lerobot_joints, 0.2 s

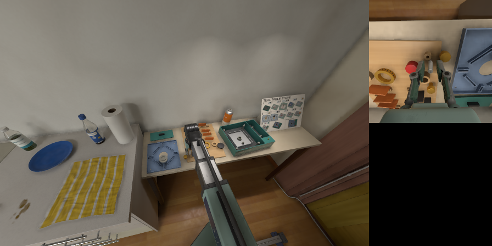R joints -61 89 85 85 0 -89 1, 355 550 50, 0 0 -100, -87 50 0, 28. Torso joints 596. Base. Camera 10 230 789, 48 53 -70, 74 -67 0
{"j1.pos": -61.0, "j2.pos": 89.3, "j3.pos": 84.6, "j4.pos": 84.6, "j5.pos": 0.0, "j6.pos": -89.3, "j7.pos": 1.1, "grip.pos": 29, "t1.pos": 596.0, "forward.pos": 0.0, "left.pos": 0.0, "turn_left.pos": 0.0}

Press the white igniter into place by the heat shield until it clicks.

{"j1.pos": -61.0, "j2.pos": 89.3, "j3.pos": 84.5, "j4.pos": 84.5, "j5.pos": 0.0, "j6.pos": -89.3, "j7.pos": 1.1, "grip.pos": 0, "t1.pos": 596.0, "forward.pos": -0.2, "left.pos": 0.1, "turn_left.pos": 0.0}
